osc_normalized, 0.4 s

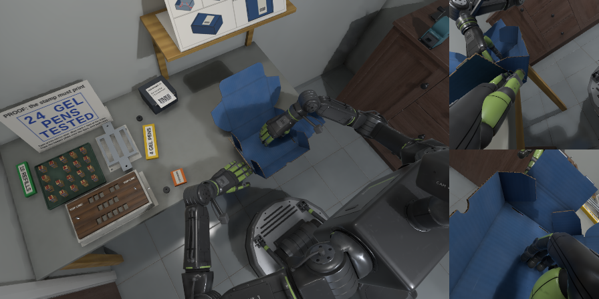R 436 -44 757, 1 0 -100, 14 99 0, 56, tips 15 13 124, 21 85 125, 4 83 125, -13 85 122, -28 87 109. L 376 232 765, 1 -14 -99, -7 99 -14, 27, tips 55 -104 74, 27 -143 97, 5 -149 107, -18 -145 97, -40 -123 85. Base. Camera 223 429 1668, 29 -28 -91, -59 -81 6

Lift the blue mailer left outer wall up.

[0.002, 0.000, -0.001, 0.000, 0.000, 0.000, -0.23, 0.000, 0.000, 0.000, 0.000, 0.000, 0.000, 0.000, 0.000, 0.000, 0.000, 0.000, 0.000, 0.000, 0.000, 0.000, 0.075, 0.101, 0.171, 0.052, 0.004, 0.026, 0.36, 0.000, 0.000, 0.000, 0.000, 0.000, 0.000, -0.001, -0.012, -0.020, 0.000, 0.000, 0.000, 0.000, 0.000, 0.000, 0.000, 0.000, 0.000]
